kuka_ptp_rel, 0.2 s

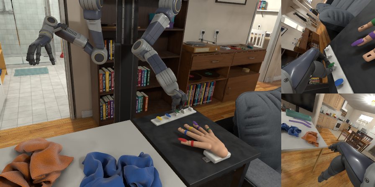R joints 17 -9 76 121 65 -98 -40, 227 -433 232, 36 15 -92, 87 -42 27, 96, tips 15 -12 123, 21 106 124, 4 106 125, -13 107 122, -28 104 102. L joints -50 41 72 58 -75 -101 102, 403 194 43, -25 -5 -97, 38 -92 -5, 1, tips 15 -35 125, 16 -59 126, 7 -44 70, -10 -40 62, -21 -40 56. Torso joints 662. Base. Camera 1216 -168 510, -89 19 -41, 18 98 6

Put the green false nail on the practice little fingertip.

L: PTP_REL {A1 -0.21, A2 0.11, A3 -0.14, A4 0.68, A5 -0.07, A6 -0.48, A7 -0.49}
L: GRIP(0.0)
L: SET_ring({ring_x 0.1, ring_y -0.9, ring_z -1.1})
L: SET_little({little_x -0.5, little_y -0.3, little_z -1.0})
